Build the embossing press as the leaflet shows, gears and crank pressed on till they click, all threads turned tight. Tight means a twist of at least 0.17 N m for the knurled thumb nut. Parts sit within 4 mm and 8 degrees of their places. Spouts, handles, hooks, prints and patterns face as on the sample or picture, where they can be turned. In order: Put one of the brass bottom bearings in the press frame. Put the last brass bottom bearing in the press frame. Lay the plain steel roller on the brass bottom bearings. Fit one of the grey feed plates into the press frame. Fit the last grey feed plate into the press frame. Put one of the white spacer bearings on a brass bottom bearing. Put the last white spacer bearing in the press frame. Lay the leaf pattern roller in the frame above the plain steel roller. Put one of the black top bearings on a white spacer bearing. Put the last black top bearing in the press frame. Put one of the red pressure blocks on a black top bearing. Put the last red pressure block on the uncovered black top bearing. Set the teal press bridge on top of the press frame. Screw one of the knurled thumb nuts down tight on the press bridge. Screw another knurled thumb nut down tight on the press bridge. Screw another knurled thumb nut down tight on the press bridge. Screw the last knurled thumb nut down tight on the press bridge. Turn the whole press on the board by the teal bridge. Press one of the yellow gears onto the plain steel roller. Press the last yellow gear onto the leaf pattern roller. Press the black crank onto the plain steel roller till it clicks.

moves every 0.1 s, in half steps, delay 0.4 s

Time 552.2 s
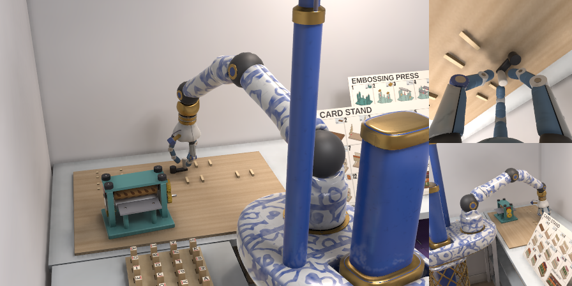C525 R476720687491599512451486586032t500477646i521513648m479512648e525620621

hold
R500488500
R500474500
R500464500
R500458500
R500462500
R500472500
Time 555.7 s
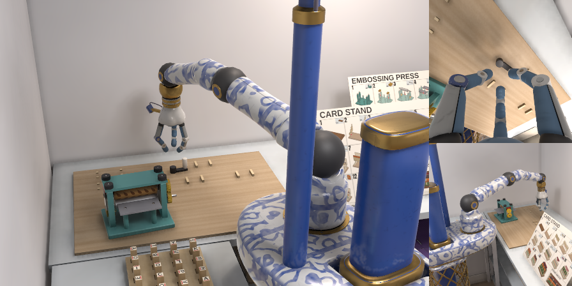C525 R466706684498600503590501543033t500475647i522512647m479512647e513629617

hold
hold
hold
hold
R500512500
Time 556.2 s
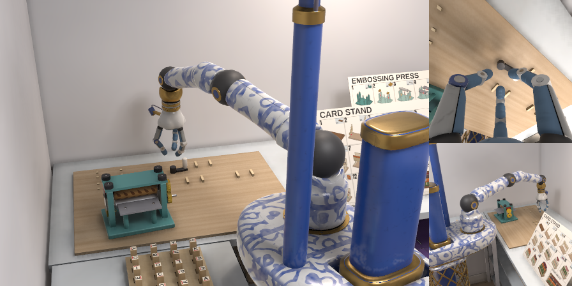C525 R466709684497600502593502536033t500475647i522512647m479512647e513631617

R501526502502502499500
R501538502
R501544502501502502500
R501544502501502502500
R500540500
R498534501
R498526501
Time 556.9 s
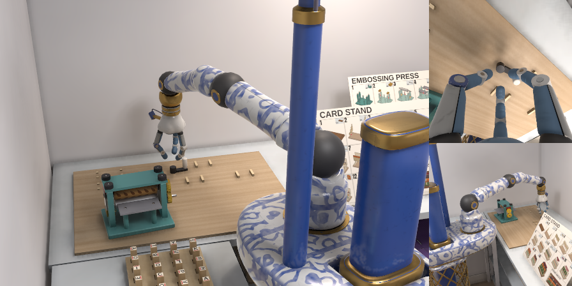C525 R466714684498600503594501535033t500475647i522512647m479512647e513633618

R501516502
hold
hold
R500500500
hold
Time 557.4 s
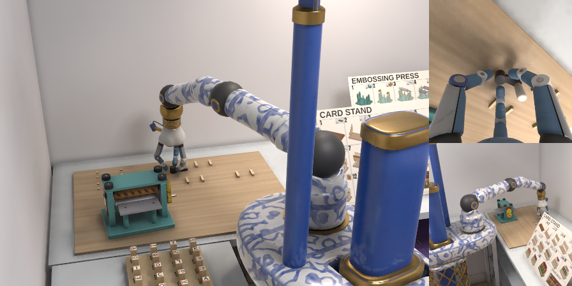C525 R466725685497600503594502534033t500475647i522512647m479512647e512640619

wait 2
Rt500506500i495498500m505497500
hold
Rt500506500i495498500m505497500
Rt500506500i495497500m505497500
Rt500506500i495497500m505497500
Rt500501500i495497500m503498500
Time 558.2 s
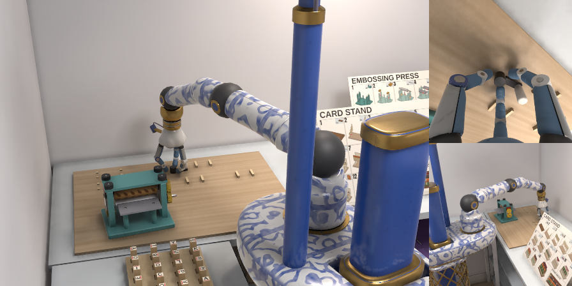C525 R466726685497600503594502534032t500476647i521512647m480512647e512640619

Rt500506497i493496497m508495496
Rt500518490i479488486m522487485
Rt500528482i468482474m533481473
Rt500523486i474485480m528484479
R501490497498500501500t500522487i475486481
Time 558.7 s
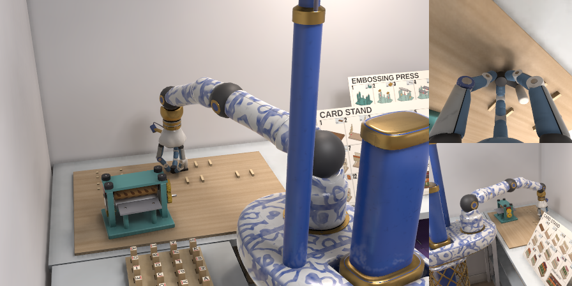C525 R466725685497600503594502534018t500484648i515509648m485509648e512640619

R501474497498500504500t500521488m528483479
R504464492494500519500i474487482m527482479
R510460483487500538500
R518460473480500552500t500522487i472486480m529481477
R518460463476498560500t500525485i469485477m532479474
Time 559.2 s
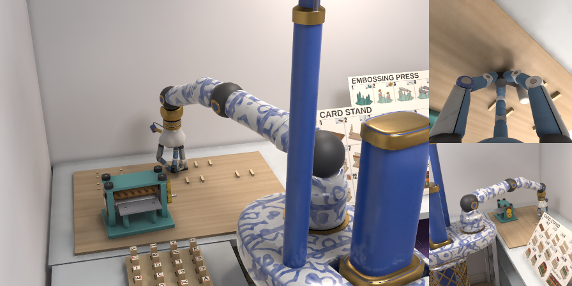C525 R466725685497600503594502534014t500486646i513507646m487509647e513640619

R520466452476498563500t500528482i466483472m535478469
R526478439475500566500t500529481i465482471m536477467e638474541
R530488423475500566500e648502541
R533496411475500566500i465483471
R534502401477500565500
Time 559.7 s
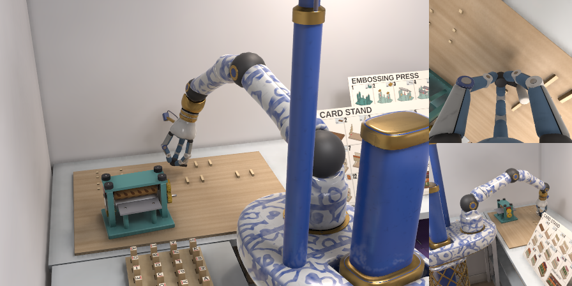C525 R468715679461592490586540531014t500486646i513507646m487509647e529619623

R535502396479500561500
R534502394480502555500
R532504395482502551500
R530512399483502546500
R527524409486502539500
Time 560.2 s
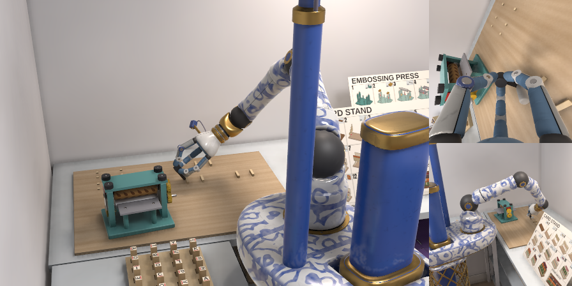C525 R475711657418552475549586517014t500486646i513507646m486509647e567621632

R514526429490502528500
R494518456494500516500
R485510479497498507500t500526484i467485474m533477470
R489504491t500520489i473489482m527480478
hold
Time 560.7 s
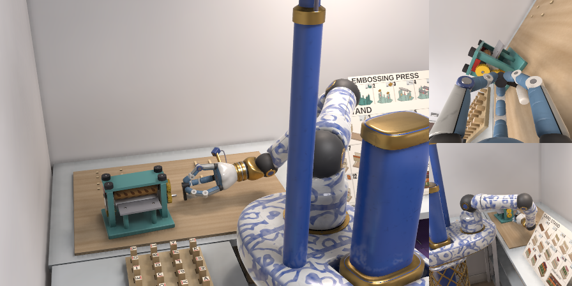C525 R483713629404508473507600503014t500487646i513507646m486509647e594646632

hold
hold
hold
R500500500i476485483m530485478
Ri480482484m533489477
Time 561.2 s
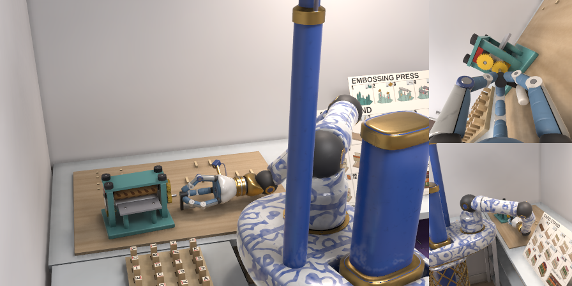C525 R481716623404500473500600500014t500486646i512508646m486508647e595655632

Rt499521488i482481485m536491477
Ri482480484m537491476
Rt499522487i481479483m537491475
R498500501507500503500t499523486i480478481m538490473
R497498502517496507500t499523486i478478480
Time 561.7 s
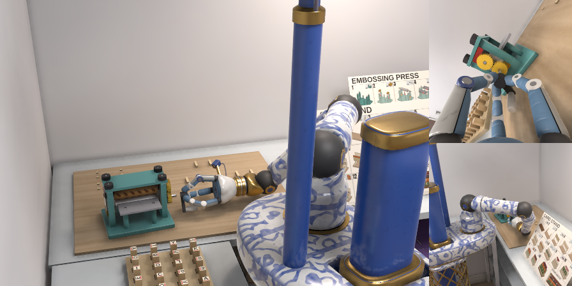C525 R481716623404500472500600500015t500486646i507512644m482502647e595655632

R496498501527494511500t499524485i475478478m538488472
R494498499532494512500t499524485i473478477m536486472
R494496502534492513500t499524485i471479476
R494496502534492513500t499524485i469480475m533485473
R493498500530494511500t499524485m532483474
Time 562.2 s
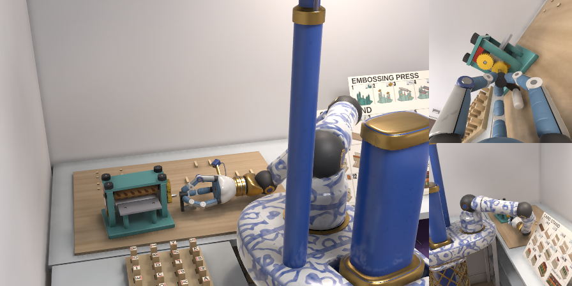C525 R481716623404499471497600506014t500486646i512510646m485506646e594655632

R490498500523496508500t499519489i470489481m524482481
R486498497515496504500t499518490i467495481m519478483e496508501
R484498494i465501482m514474484e496508501
R487500495i464502481m514472483e494502502
Ri463503481m514471482
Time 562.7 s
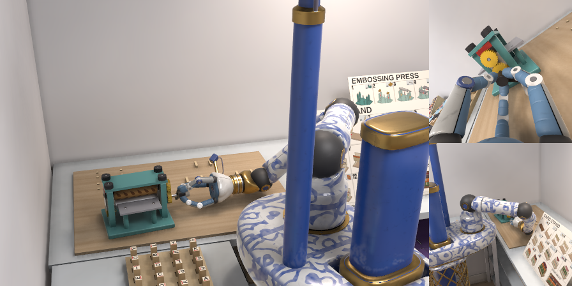C525 R479715623406498465485592535015t500488645i519500646m495513644e593657632

Rt500519488i460501477m517469478
Rt501522486i457499473m521467474
Rt501525484i455497469m525466469
R499498498t501525483i455497468m524466470
R507498500t501524484i454498468m523465470
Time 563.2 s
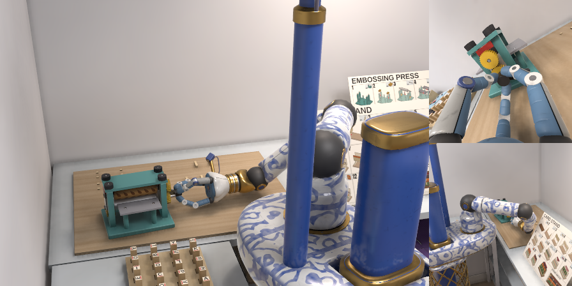C525 R476715622407499463482589541015t500489645i519498645m496515644e591658633

R511498502t501524484i454498468m523464470
R507498503t501523486i457498471m524467472
R498498501t501517491i472493482m530480477
R494498499i502480498m518511497
R493500497t500501501i508484505m518509496
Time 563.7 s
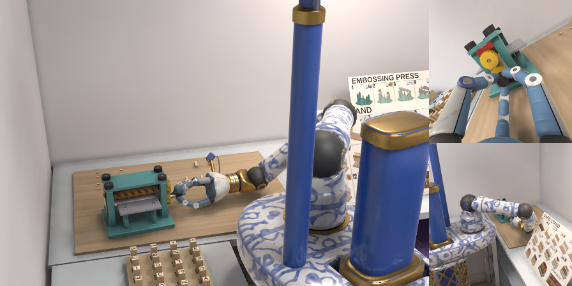C525 R477715622407499463482589541013t500489645i517503646m491512645e592658632

R491500497t500483512i527497518m495522512
Rt500487511i523495517m501519509
Rt500489510
Rt500499503i515496508m509511500
Rt500500501i513497505m508508499
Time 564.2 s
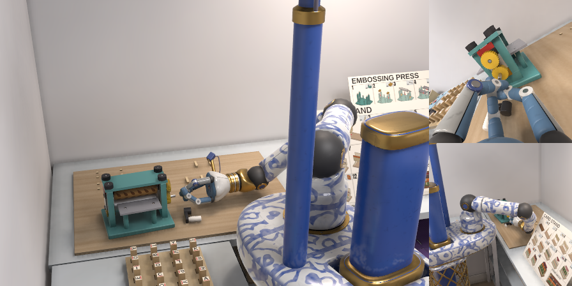C525 R477714622407499463482590541015t500508635i481508629m495483637e592658632

Rt500498501i514497506m506508500
R500498500t500497501i512499505m505506499
R509488503t500487503i519503507m498510501
R520476508502500496500t500471503i532511507m483518502
R519466506506500481500t500465501i539516504m473522500
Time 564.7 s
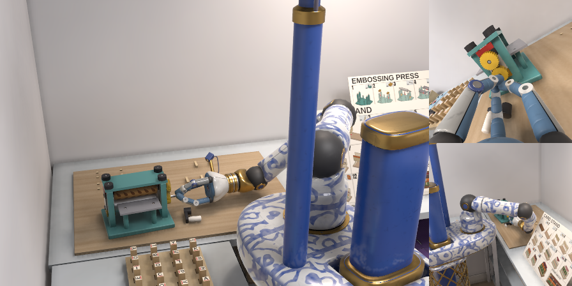C525 R476714622407499463482590541000t500499646i493508641m488495647e591658633

R513462501514502464500t500468499i531513500m475519499
R508460497519504450500t500481498i519507498
R505460494519506443500
R505468489518512441500
R504474488515518444500
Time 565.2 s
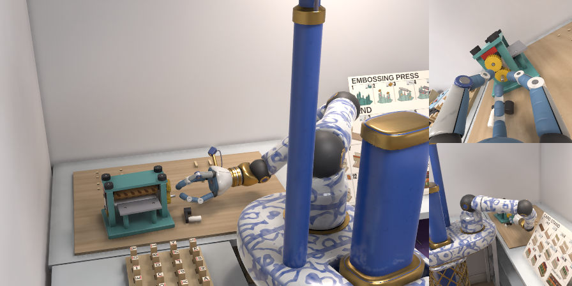C525 R479710624407505463488590543037t500473649i521516648m476511649e594649632

R506482488510524444500
R507490485509530445500
R507496485505536448500
R507498485503540452500
R505496489500540461500
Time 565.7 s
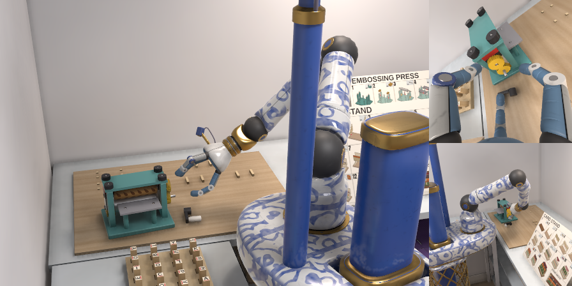C525 R481702622421556477537575555076t500454647i540523647m460523647e584607623

R504496492498538470500
R504498492496538473500
R504498492492544474500
R505500489489552476500
R506500491489556476500
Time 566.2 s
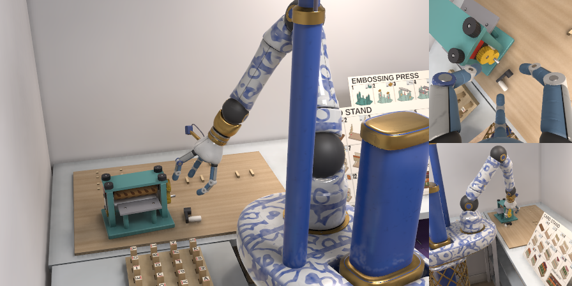C525 R484702619450587501581546536076t500454647i540523647m460523647e556579600

R507500493487558475500
R507504493487558475500
R507510495487558477500
R508524497487560482500
R508536497487560485500
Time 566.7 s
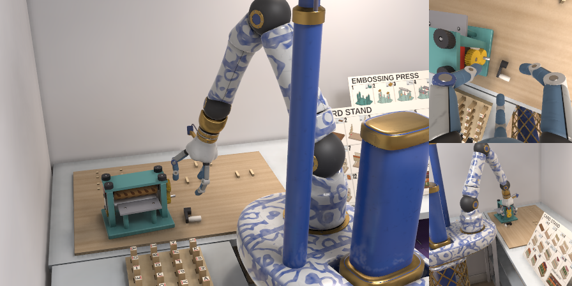C525 R486701617472596510596529492076t500454647i540523647m460523647e533574576

R505542497488554489500
R505544497488546494500
R503540498492530496500
R502530499496516498500
R502516499
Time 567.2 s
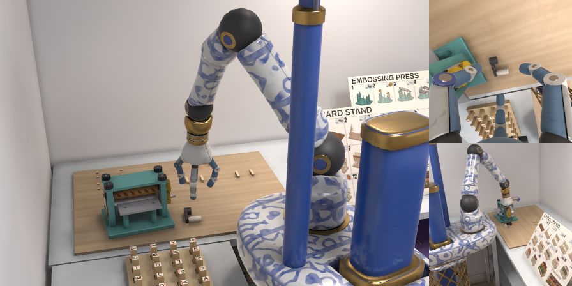C525 R488706615494600506579508439076t500454647i540523647m460523647e517581566

R502506499
hold
hold
hold
hold
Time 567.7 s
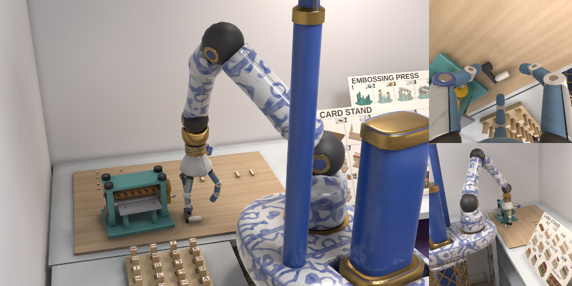C525 R489715615499600501561501421076t500454647i540523647m460523647e509587569

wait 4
R498500501
hold
hold
Rt500497500i499500500m498501500
Rt500493500i496498500m495503500
hold
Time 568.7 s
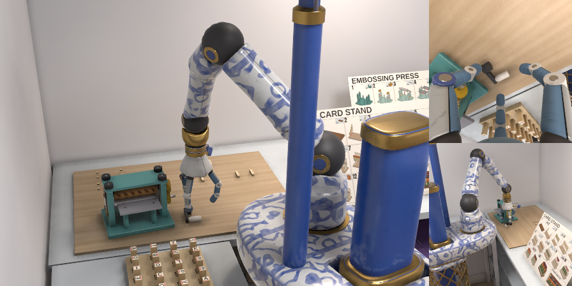C525 R489715615499600501562501421076t500454647i540523647m460523647e509588569

Rt500496500
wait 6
R500514500
R501528502500498500500
R501536502
R501538502500498500500
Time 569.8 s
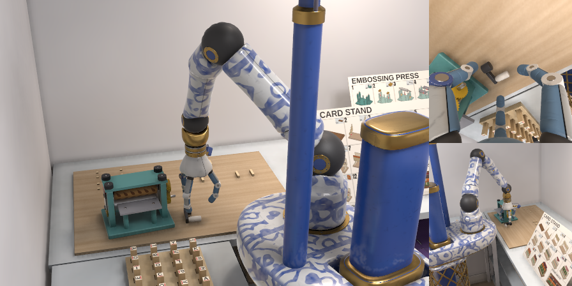C525 R489715615499600501562501421081t500448647i536521647m455526647e509588569

R501534502
R500528500
R500516500
R500504500
hold
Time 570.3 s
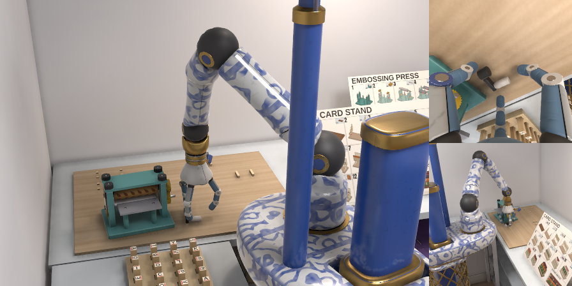C525 R489723615499600501563501422081t500448647i536521647m455526647e506592573

hold
Rt500511500m509495500
Rt500513500m510494500
hold
hold
Rt500505499m506496499
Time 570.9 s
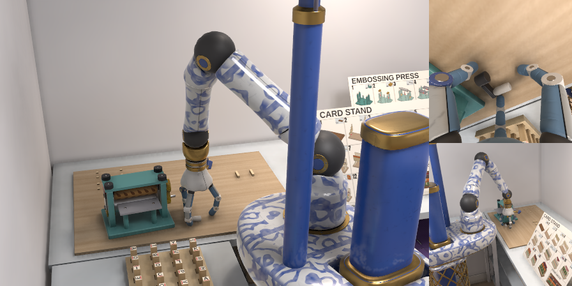C525 R489727615499600501563501422081t500448647i536521647m455526647e504594575

Rt500506499m509494498
Rt500508499m510492498
Rt500509499m509491498
Rt500510498m507488498
Rt500510498m506486498
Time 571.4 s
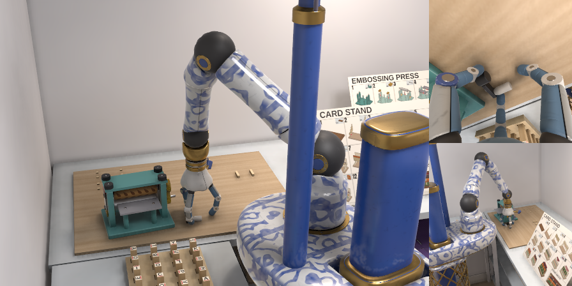C525 R489727615499600501563501422068t500459647i536521647m463522647e504594575

hold
hold
R500484500
R501468502500498500500
R502462506500486500500
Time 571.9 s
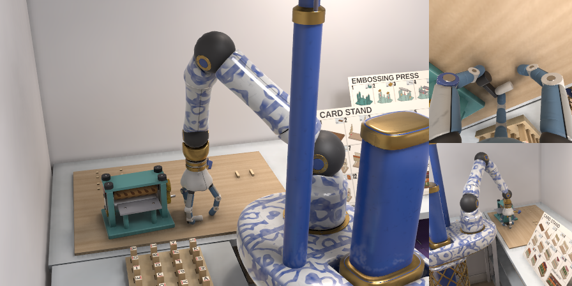C525 R489727615499600501563501422066t500460647i536521647m465522647e504594575

R501464516500472500500
R503474525500458500500
R505486528500448500500
R506490530500444500500
R506490530500444500500
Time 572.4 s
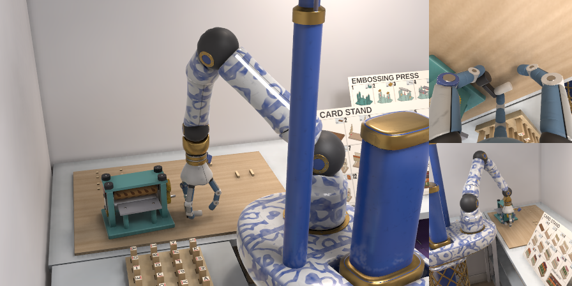C525 R489721615499600501566501425067t500460647i536521647m463521647e507591573

R506490530500446500500
R506490530500446500500
R506488530500444500500
R505490528500444500500
R504490531501446502500
